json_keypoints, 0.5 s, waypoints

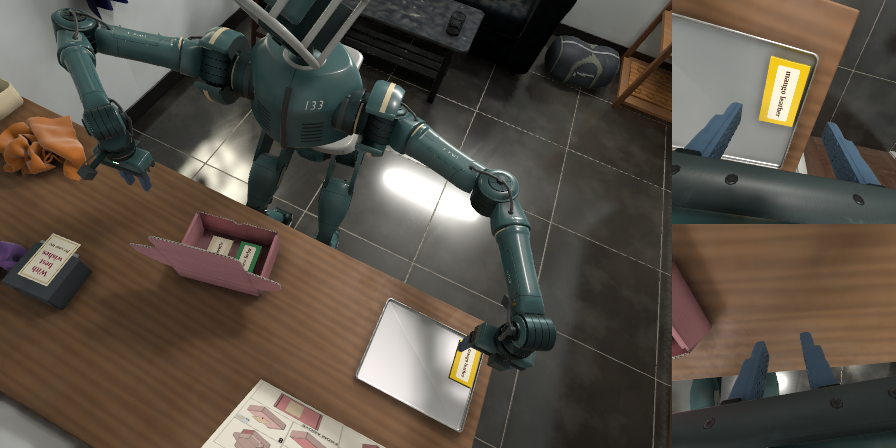R 380 -287 143, 0 -1 -100, 2 -100 1, 34. L 469 613 106, 1 1 -100, 9 100 1, 84. Base. Camera 770 269 974, -49 -7 -87, -33 94 11
{"right": {"points": [380.4, -285.8, 262.7, 379.5, -260.0, 142.4, 380.7, -314.1, 143.0]}, "left": {"points": [468.0, 612.2, 225.8, 473.1, 665.4, 106.4, 464.1, 561.6, 105.3]}, "base": [0.0, 0.0, 0.000]}

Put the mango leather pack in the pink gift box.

{"left": {"points": [467.0, 600.3, 160.8, 472.7, 655.0, 41.4, 462.5, 548.1, 40.3]}, "base": [-0.2, -0.1, 0.000]}
